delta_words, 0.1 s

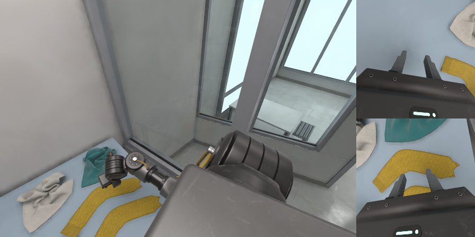R -315 722 429, -35 91 24, 76 13 64, 50. L -527 723 79, -38 90 19, 19 -13 97, 44. Base. Head -62 38. Camera 1649, 0 62 79, 100 0 0

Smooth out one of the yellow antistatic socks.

R up 1 near 1 tipaway 0 L right 1 near 1 tipaway 0 B500500452 E500500
